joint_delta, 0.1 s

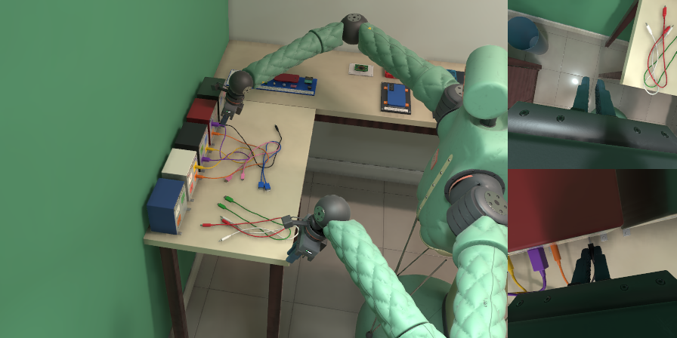R joints 98 52 -106 95 -102 65 -131, 896 -347 47, 34 -1 -94, -3 -100 0, 8. L joints 115 84 -103 141 -100 81 -123, 555 377 199, 43 -1 -90, -2 -100 0, 12. Torso joints 550. Base. Camera 519 1299 1366, 11 -72 -68, -99 -16 1

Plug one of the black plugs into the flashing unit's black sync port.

R498495501489502498495492 B500500500
